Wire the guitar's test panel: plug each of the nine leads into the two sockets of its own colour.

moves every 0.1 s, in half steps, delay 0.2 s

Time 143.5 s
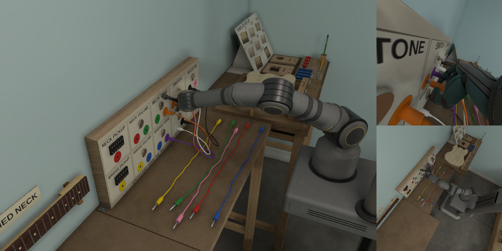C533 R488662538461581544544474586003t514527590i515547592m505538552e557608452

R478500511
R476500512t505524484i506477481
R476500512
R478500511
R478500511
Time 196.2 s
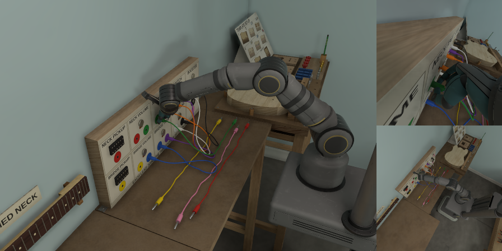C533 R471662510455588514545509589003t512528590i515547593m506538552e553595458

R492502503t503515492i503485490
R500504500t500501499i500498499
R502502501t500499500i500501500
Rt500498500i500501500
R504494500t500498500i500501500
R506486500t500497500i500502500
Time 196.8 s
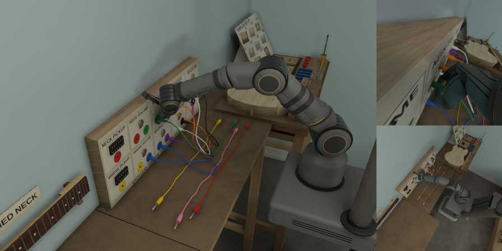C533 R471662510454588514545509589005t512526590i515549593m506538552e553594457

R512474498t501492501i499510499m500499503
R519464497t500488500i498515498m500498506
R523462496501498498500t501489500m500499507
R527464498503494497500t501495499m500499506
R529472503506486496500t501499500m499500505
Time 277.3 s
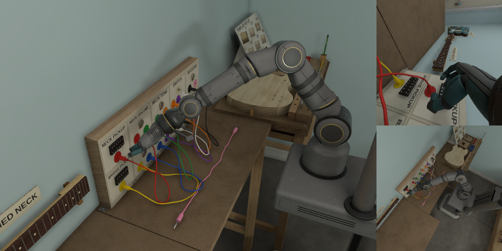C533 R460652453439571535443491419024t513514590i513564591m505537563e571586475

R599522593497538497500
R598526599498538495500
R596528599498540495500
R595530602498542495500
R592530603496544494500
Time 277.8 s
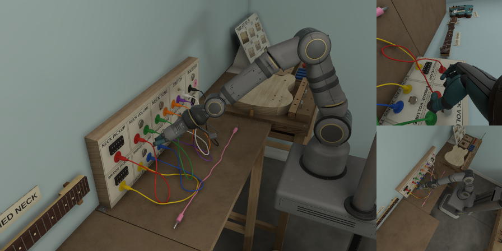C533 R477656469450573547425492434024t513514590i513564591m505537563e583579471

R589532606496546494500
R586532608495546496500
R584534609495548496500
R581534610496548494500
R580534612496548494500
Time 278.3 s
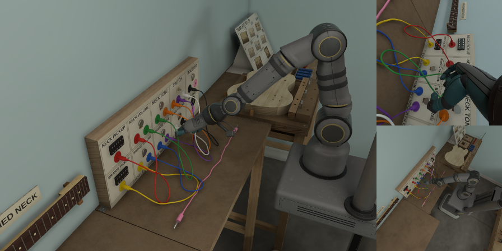C533 R498663493471576558407492463024t513514590i513564591m505537563e593575468

R580536612496548494500
R582536612495546496500
R583536611495546496500
R584534609495542496500
R586534608495540496500
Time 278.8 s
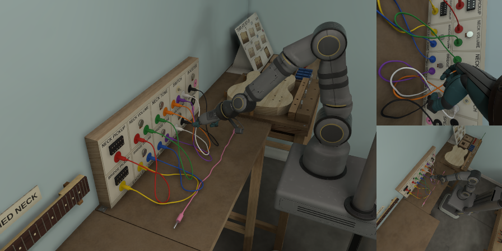C533 R513670513491579561400495492024t513514590i513564591m505537563e594575470

R589534606497538497500
R590534605497536497500e496508537
R590536603497534497500
R588536598497532497500
R579540588497530497500
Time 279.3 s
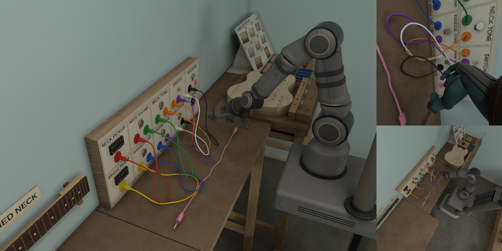C533 R533677536511581558402497522024t513514590i513564591m505537563e592576477

R566544572497528497500
R546548551496522499500
R527548530498516499500
R512536513
hold
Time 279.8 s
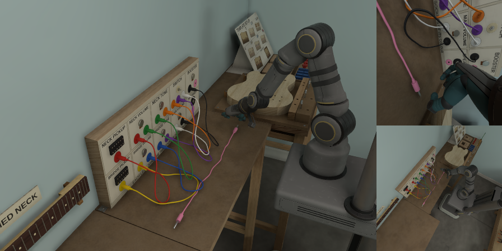C533 R546685549522582553408499538024t513514590i513564591m505537563e589579484

R501508503
hold
hold
hold
hold
hold
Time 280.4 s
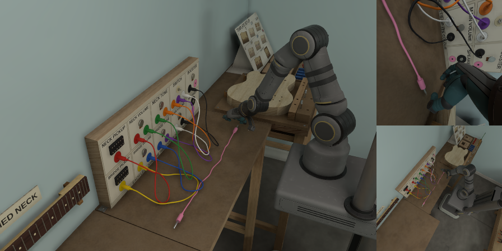C533 R547689550523582553409500541024t513514590i513564591m505537563e587581487

R498500499
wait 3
R499514502t500502500i500497500
R499530502498500499500t501504500i501495500
R499548504
R499556504t501503500i501495500
R499550502500502500500t500502500i500495500
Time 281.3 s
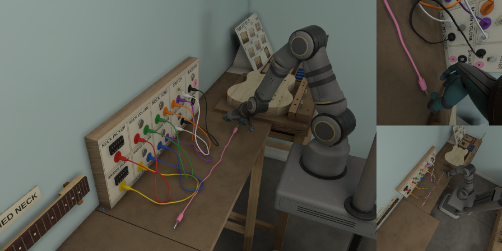C533 R547692550523582553409500541020t514517590i514561591m505537563e585583490

R499540502t500502500i500495500
Rt500503500i500495500
R500512500t500503500i500495500
Rt501504500i501495500
Rt501504500i501495500
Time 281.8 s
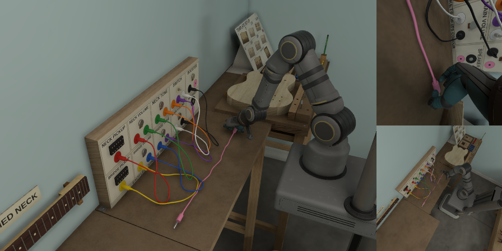C533 R546700551524582552409500541013t514520590i514555591m505537563e581588495

Ri501495500
Rt500503500i500495500
Rt500503500i500497500
Rt500505498i501495497m500500499
Rt501511495i502490493m500500497
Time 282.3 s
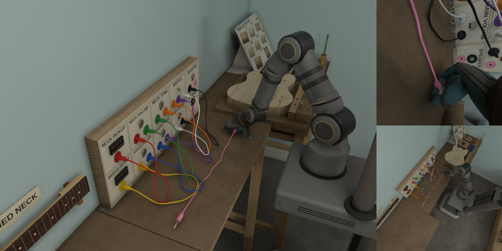C533 R547701551524582552409500541006t515525591i516549592m505537563e580588495

Rt501515491i503485489
R501486503m500500497
R503464503501498503500t502517491i504484489m500500497
R508446507503494503500t502516492
R516440513504492506500m500500497
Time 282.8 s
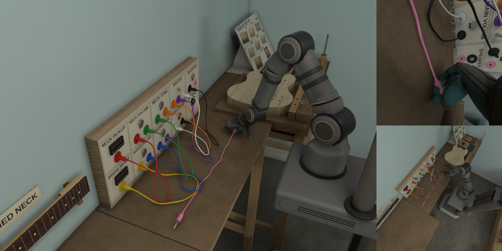C533 R547699551524582552409500541003t514527589i516548591m505537559e582587494

R526438521507490505500
R536438527509488506500
R544434535509486504500m500500498
R549434534510484502500
R548436532511484500500
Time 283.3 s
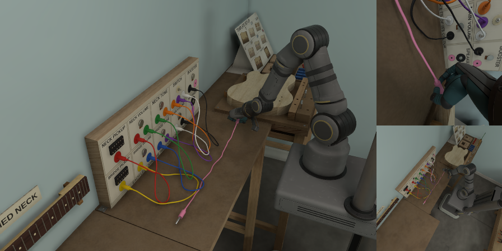C533 R551687554517580557407495535003t515527590i515548591m505537556e592580489

R542440523512484498500m500501498
R537448515509486495500
R532454506506486491500
R536466506502488490500
R545478511499492491500
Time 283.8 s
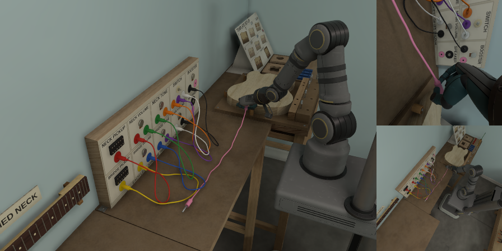C533 R559676559511577563403493525003t515527590i515548591m505538553e600577484

R556490522497496492500
R564500534494498493500
R572504541493498495500
R577504546491498494500
R576502547491498496500
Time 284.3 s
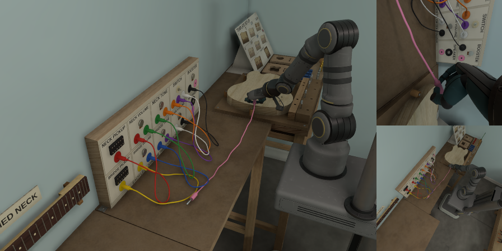C533 R570672563512576563402499520003t515527590i515548591m505538553e604576481

R570496545491500496500
R562492538491500496500
R552486531491500494500
R543480526
R542474525
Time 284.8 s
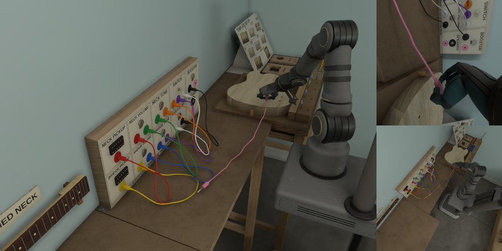C533 R584671572514580559402503519003t515527590i515548591m505538553e607577486

R535476520498502499500
R523484513
hold
hold
hold
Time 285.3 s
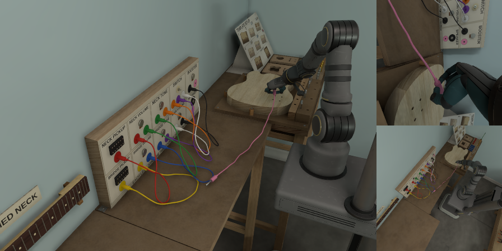C533 R592667576515581557402505519003t515527590i515548591m505538553e608577486

hold
B503498500
B509492498
B513488497
B511490498
hold
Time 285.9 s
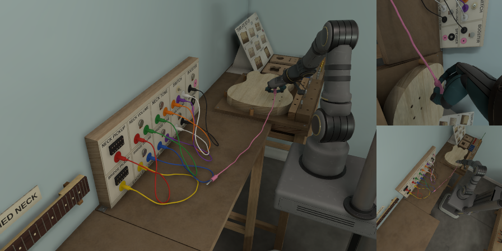C533 R591667579515581557402505520003t515527590i515548591m505538553e606577490

hold
hold
hold
hold
hold
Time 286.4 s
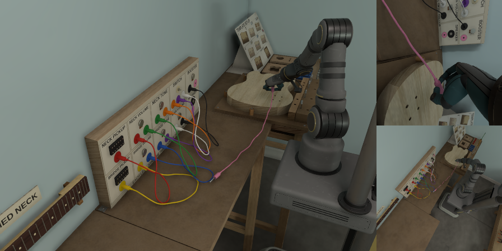C533 R590667581515581557402505520003t515527590i515548591m505538553e606577492

R486504499502498501500
R473506498504494500500
R467502497509486499500
R472492500513480499500
R485474505519470497500
